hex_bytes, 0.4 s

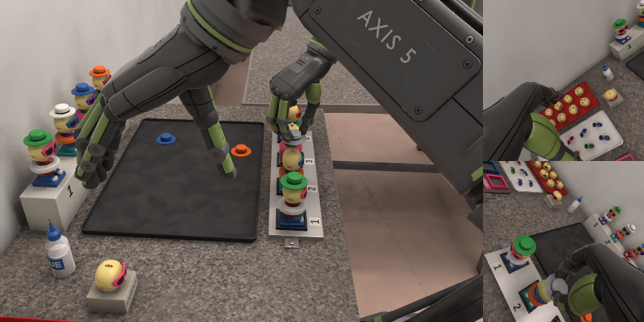R 96 391 718, 1 100 0, -90 1 -44, 18, tips 15 30 124, 24 63 125, 7 63 125, -10 42 56, -22 42 51. L -73 228 351, 0 100 0, 100 0 -8, 96, tips 15 12 123, 21 -106 124, 4 -106 125, -13 -107 122, -28 -104 102. Base. Camera 530, 0 54 84, 100 0 0

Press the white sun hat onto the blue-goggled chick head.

7FA7FE8AF7C580A7FFF76800800800800800800800800800800800800800800800800800800800800800000800800800800800800800800800800800800800800800800800800
